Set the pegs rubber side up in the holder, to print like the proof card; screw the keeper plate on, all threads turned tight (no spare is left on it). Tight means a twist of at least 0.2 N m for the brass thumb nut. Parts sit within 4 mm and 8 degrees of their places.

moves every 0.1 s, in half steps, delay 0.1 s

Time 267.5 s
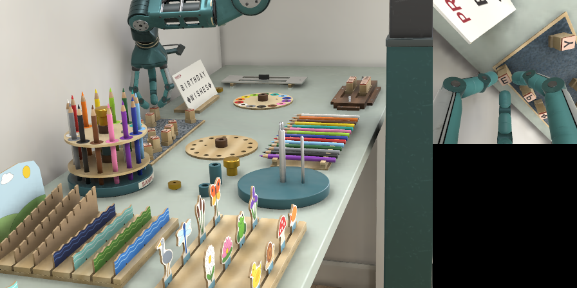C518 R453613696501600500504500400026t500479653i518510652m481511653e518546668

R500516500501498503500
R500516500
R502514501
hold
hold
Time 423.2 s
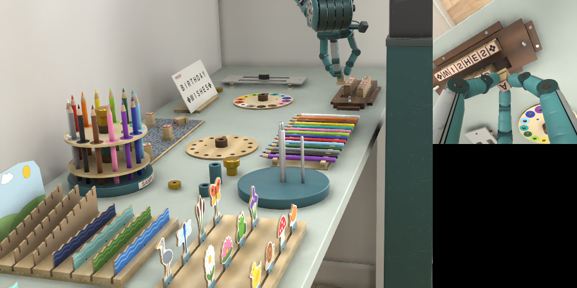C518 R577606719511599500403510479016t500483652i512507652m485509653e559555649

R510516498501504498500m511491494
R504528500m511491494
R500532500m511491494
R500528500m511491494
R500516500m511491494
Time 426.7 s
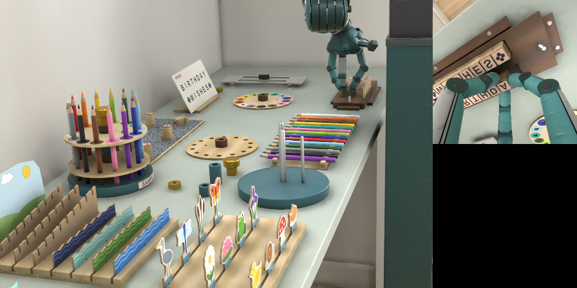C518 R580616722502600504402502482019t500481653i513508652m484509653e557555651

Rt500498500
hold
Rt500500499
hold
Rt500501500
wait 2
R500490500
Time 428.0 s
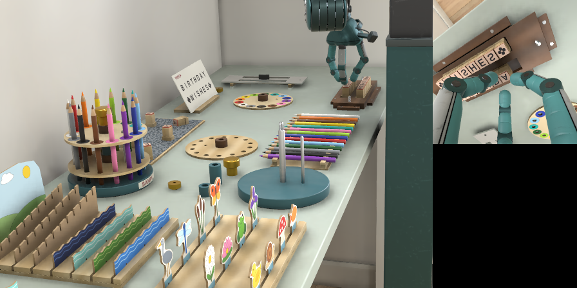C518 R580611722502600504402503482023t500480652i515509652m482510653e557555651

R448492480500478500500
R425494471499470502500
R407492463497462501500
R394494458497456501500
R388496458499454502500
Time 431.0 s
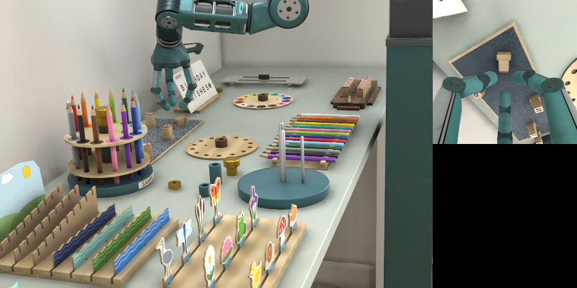C518 R467610679500600500520500402027t500478652i519511653m482511653e537553662

R499542502
R500540500
R500532500
R500524500
R500512500
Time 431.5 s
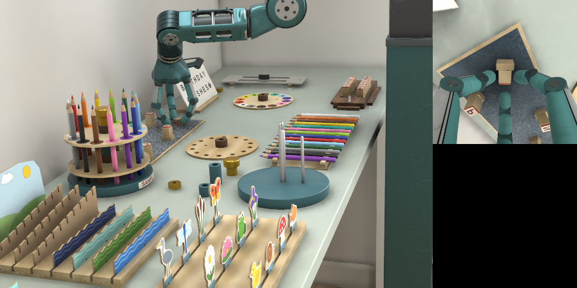C518 R467620680501600500521500402032t500476653i521512653m479512653e536553662

hold
R500500500
hold
Rt500503500i497498500m503498500
Rt500505500i495497500m505497500
Rt500505500
Rt500505500i495497500m505497500
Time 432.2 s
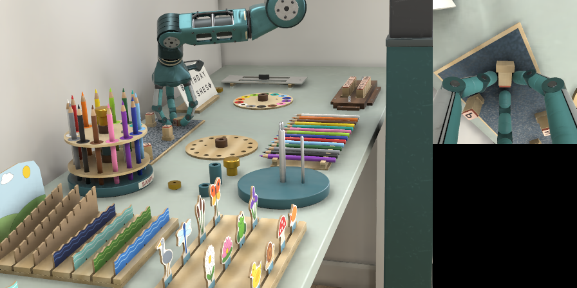C518 R467621680501600500521500402025t500479653i518510653m482510653e536553662

Rt500505500i495497500m505497500
Rt500501500i499499500m505497500
Rm505497499
Rm505497499
Rm505497500
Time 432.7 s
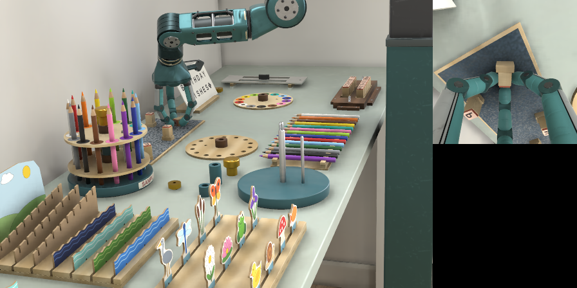C518 R467621680501600500521500402017t500481653i516509654m489506653e536553662

hold
Rm504498500
Rt500503499i496498498m502499499
Rt500506497i492495496m505497496
Rt500509496i488493494m509495494
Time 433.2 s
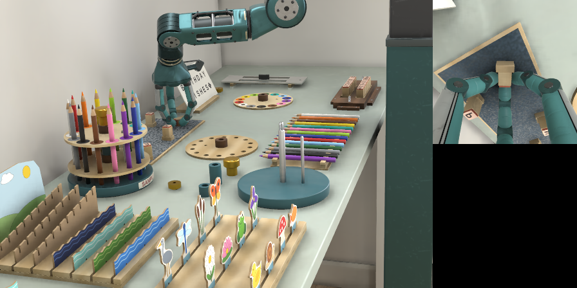C518 R467621680501600500521500402014t500481653i516509653m493504653e536553662

Rt500510495i487492493m510494493
Rt500509496
Ri488493494
Rm509495495
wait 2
R500490500
R500480500
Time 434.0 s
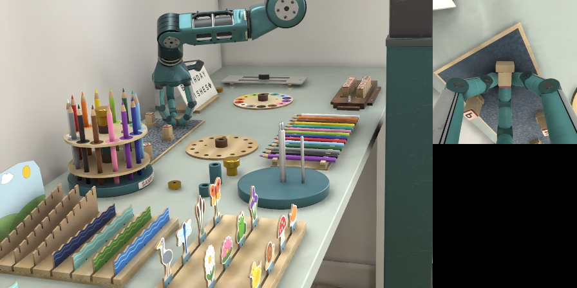C518 R467621680501600500521500402011t500483652i515508653m494503652e536553662

R500470500
R500468500499502502500
R496478498495510507500
R493492497490522513500
R497498503484540517500
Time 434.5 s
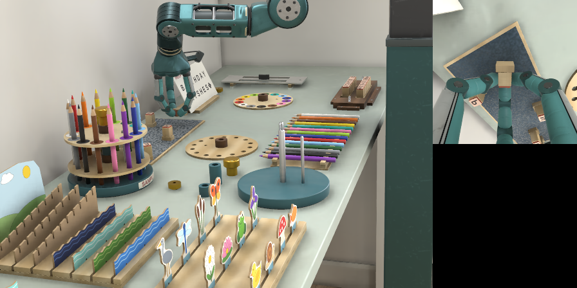C518 R467615680499600499520500402011t500483652i515508653m494503652e537553662

R505498509481556520500
R518498510481570520500
R529498508482576518500
R535498504482578512500
R538500503482578506500
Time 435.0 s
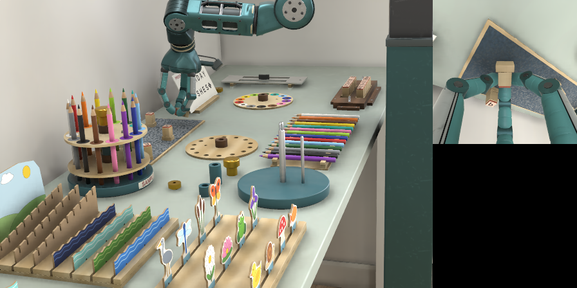C518 R469614681478597490469483406011t500483652i515508653m494503652e542554663

R534500501484580502500
R532500502483580499500
R530500502482578506500
R529498503483576515500
R526500506484576517500
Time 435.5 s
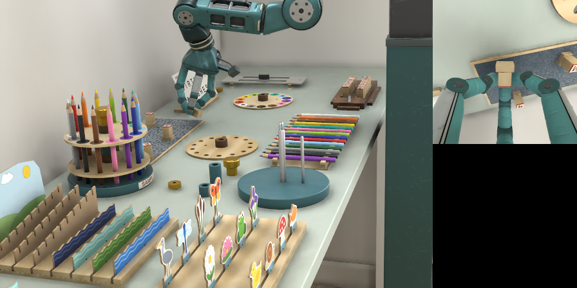C518 R477614681467594495418469453011t500483652i515508653m494503652e547555664

R522500509482576516500
R526502504478576512500
R531504498475576509500i488492493m508495495
R530506495474576504500i488492493
R529506497474576500500i488492493
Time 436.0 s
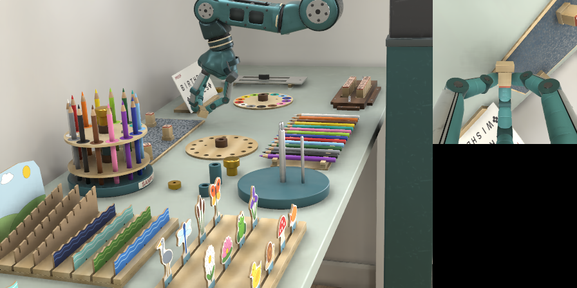C518 R484614682456589506413455521011t500483652i515508652m494503652e557556662

R528504501474576494500t500509496i489492494m508495495
R524502504476576490500i489492494
R524502506475576487500i489492494
R524504506477576488500i489492494
R521506507479578489500i489492494
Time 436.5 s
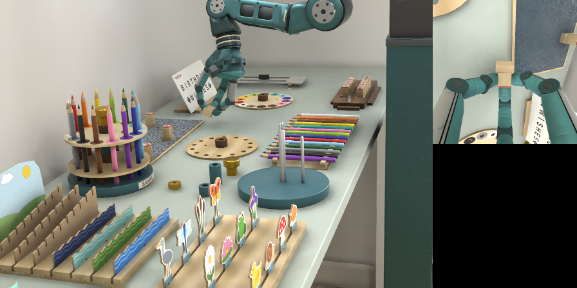C518 R491615682466593513442468575011t500483652i515508652m494503652e560556661

R518506510480578490500i489492494
R517506511480578490500i489492494
R517506511482574486500i489492494
R520506504481562483500i489492494
R522504498483548484500i489491494m507495495
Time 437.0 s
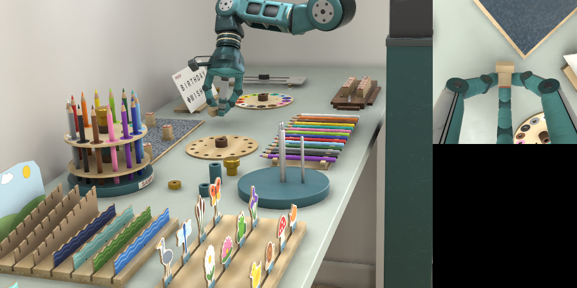C518 R497617685487599511511490599011t500483652i515508652m494503652e561556660

R523502492484534487500i489491494m507495495
R520502489489522491500i489491494
R513514490493510495500i489491494m507495496
R504524495i489491494m507495496
R500526500500500500500i489491494m507495496
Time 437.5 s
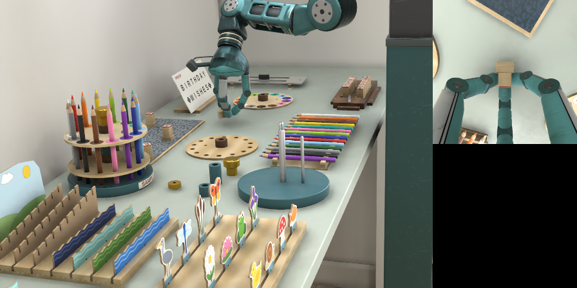C518 R502619683499600501538500593011t500483652i515508652m494503651e562556659

R499520502i489491493m507495495
R500512500i489491493m507495495
Ri489491493m507495495
Ri489491494m507495496
Ri489491494m507495496
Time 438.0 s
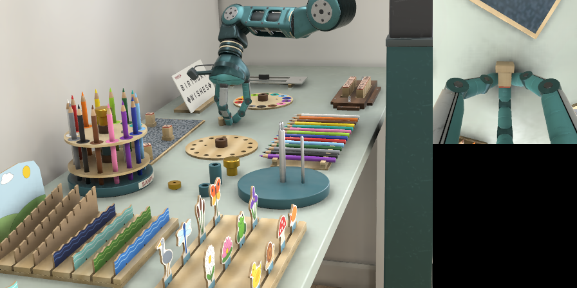C518 R502623683499600501538500593011t500483652i514508652m494504651e561556659

Rt500507497i492493496m505496497
Rt500502499i497498499m502499499
Rt500499500i501500500m499500500
Rt500499500m499501500
Rt500498500i501501500m498501500
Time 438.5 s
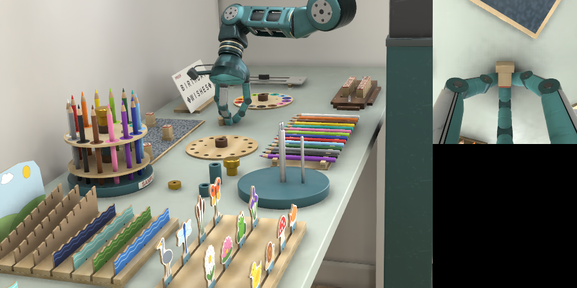C518 R502623683499600501538500593013t500482652i515509653m493504652e561556659

Rt500498500i502501500m498501500
Rt500495500i504502499m494503500
Rt500495500i504502499m490506500
Rt500498500i502501500m490506501
Rt500501500
hold
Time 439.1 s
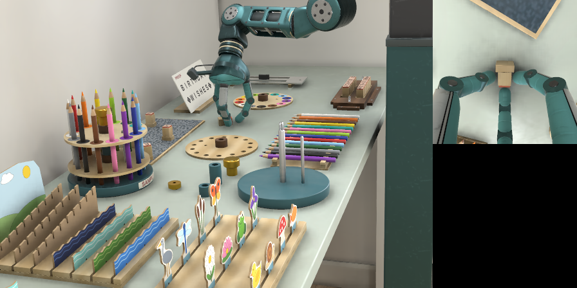C518 R502623683499600501538500593027t500476652i520511652m485509652e561556659

hold
hold
R500490500
R500480500
R500470500
R500466500497502501500
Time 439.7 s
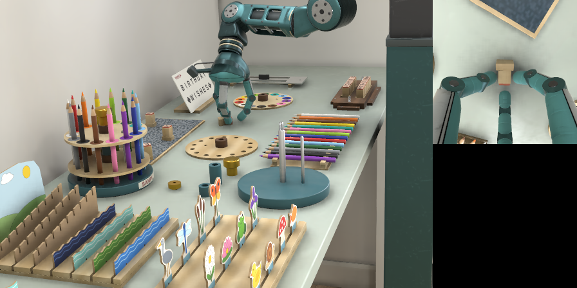C518 R502621683499600501538500593028t500478652i519511653m481511653e562556659

R502472501495508507500
R504484502491516511500
R506492502483528519500
R507492503478538528500
R510492502472548536500
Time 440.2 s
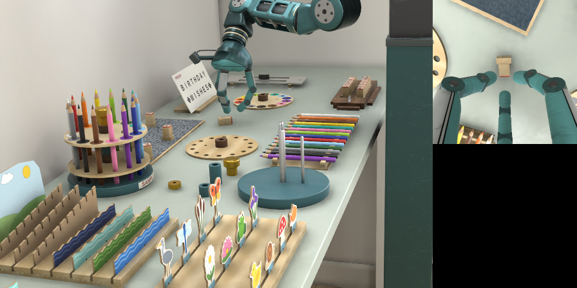C518 R502615683493600496545506589028t500478652i519511653m481511653e564556656

R510494502468556541500
R510498502467558543500
R510502502467558543500
R508504501469554539500
R508504501473548534500
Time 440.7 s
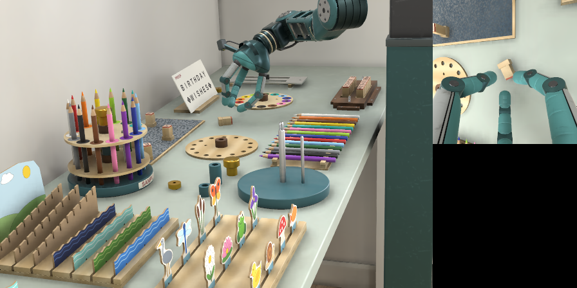C518 R504613683455587482570547554028t500478652i519511653m481511653e564553642

R506504500478540528500
R504506500482532523500
R503508499487524516500
R502508501491516511500
R502504501496508505500
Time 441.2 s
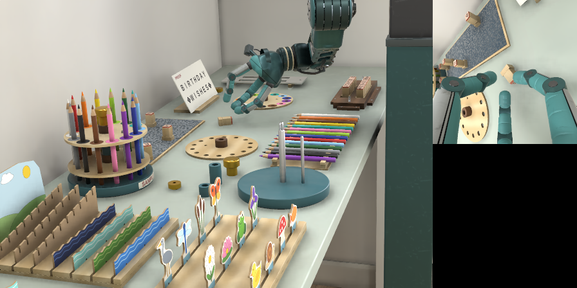C518 R505614683427567487566574514028t500478652i519511653m481511653e557552638

hold
hold
R491516496
R481532494
R477534497
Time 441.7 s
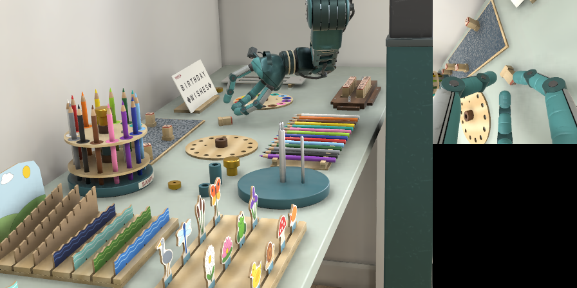C518 R504616683424564490564577509028t500478652i519511653m481511653e557553638

R483526499
R491514501
hold
hold
Rt500503500i497498500m503498500
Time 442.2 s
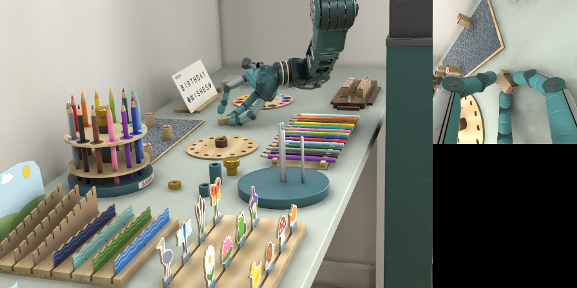C518 R500621683424564490564576509028t500478652i519511653m481511653e559553641

Rt500505500i495497500m505497500
hold
Rt500505500i495497500m505497500
Rt500505500i499500499m501500499
Rt500505500
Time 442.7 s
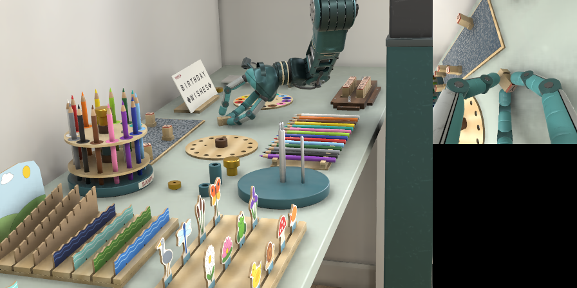C518 R500621683424564490564576509019t500483652i516509654m484509654e559553641

Rt500505500
Rt500505500
Rt500505500
Rt500505500
Rt500505500
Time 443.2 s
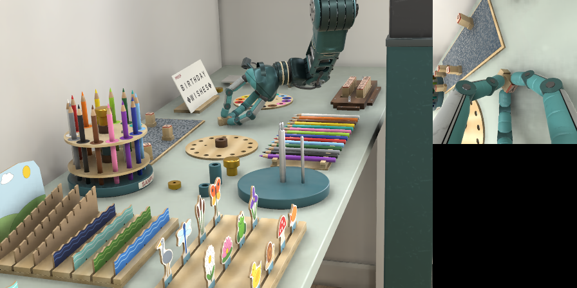C518 R500621683424564490564576509015t500491653i517510653m484509653e559553641

Rt500502498i496498498m504498498
Rt500504497i492495496m509495496
Rt500507495i488493494m512493494
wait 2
R500490500t500504498
R500478500
R500466500m511494494
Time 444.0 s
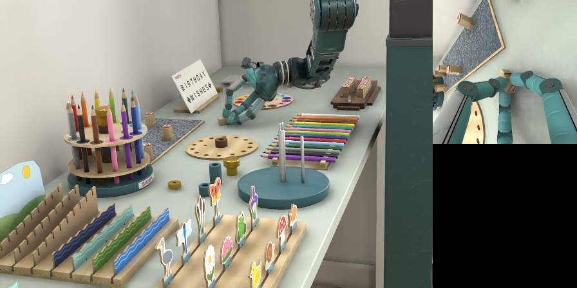C518 R500621683424564490564577509010t500495651i515509652m485508652e559553641

R500462500500498500500
R498472499500488494500m512495494
R497488503499478487500i488495494m512495494
R497496507503466477500i488495494m512495494
R496494509509458469500i488495494m512495494
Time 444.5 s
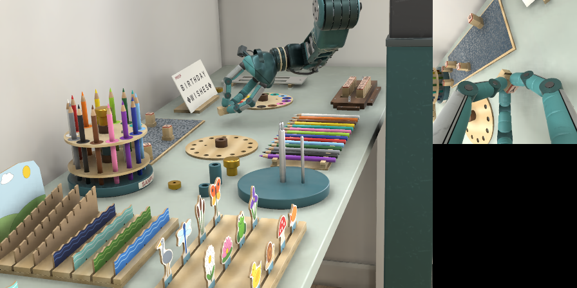C518 R500614683429568484567573514010t500495651i515509652m485508652e561553639

R493492506517452459500i488495494m512495494
R493494501520450452500i488495494m512495494
R492494494520452446500i488495494m512495494
R488494493520462441500i488495494m512495494
R485496489521486435500i488496494m512495494
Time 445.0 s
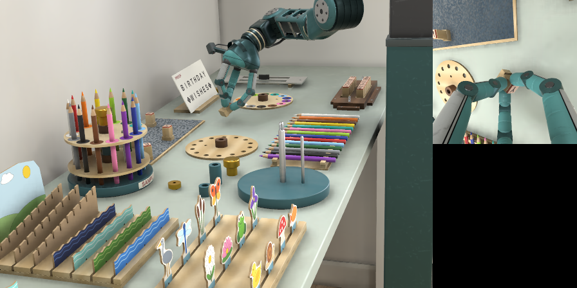C518 R500613683469591473575541552010t500495651i515509652m485508652e564555652

R481498488521512433500i488496494m512496494
R480500485522530436500i488496494m513496494
R479502487527538440500t500503499i488496495m513496494
R482504490531534446500i488496495m513496494
R486506492533526451500i488496495m513496494
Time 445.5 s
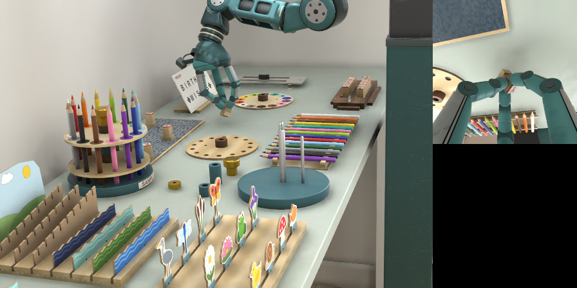C518 R497613681520597489586488549010t500495651i515509652m485508652e556556663

R497506492533520462500i487496494m513496494
R503506493531518472500i487496494m513496494
R510504491526514480500t500502499i487496494m513496494
R509504489518508488500i487496494m513496494
R508516492i487496494m513496494
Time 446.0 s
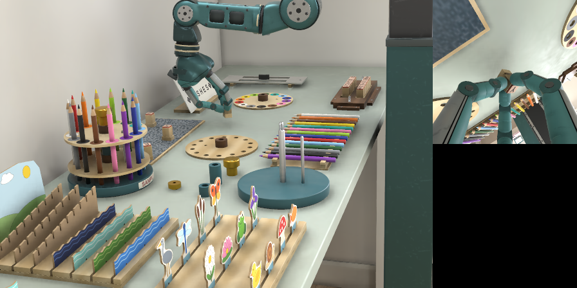C518 R497614679554584508581445519010t500495651i515509652m485508652e545555665

R503528497503500499500i487496494m513496494
R500522500i487496494m514496494
Ri486496494m514496494
R500502500i487496494m513496494
Ri487497494m513497494
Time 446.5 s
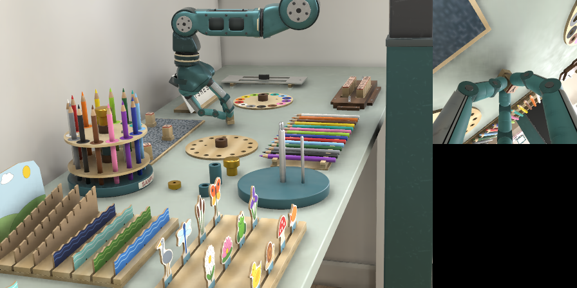C518 R498618678556582511580442516010t500495651i515509652m486508652e544555664

Ri487497494m513497494
R500504500500502500500t500501499i487497494m513497494
R499508502i487497494m513497494
R499508502i487497494m513497494
R500508500i487497494m513497494
